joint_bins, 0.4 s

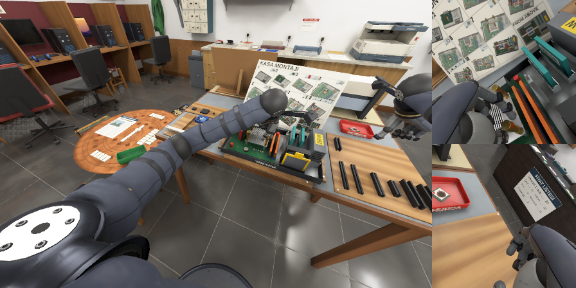R joints 98 24 -95 42 -119 84 -106, 748 -342 921, 0 1 -100, 56 -83 0, 25, tips 17 19 106, 16 75 108, 6 44 74, -10 40 66, -21 39 60. L joints 68 15 -53 92 32 -100 53, 619 44 888, 2 0 -100, -100 -2 -2, 0, tips 2 -36 125, 28 -58 125, 7 -44 70, -10 -41 62, -22 -41 56. Torso joints 544. Base. Camera 125 37 1261, 66 32 -68, 44 -90 0

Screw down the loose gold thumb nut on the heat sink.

128 127 128 127 128 128 128 67 128 128 128 128 128 128 128 128 128 128 128 128 128 128 128 128 128 128 128 128 128 128 19 138 129 128 119 127 128 128 128 128 128 128 128 128 128 128 128 128 128 128
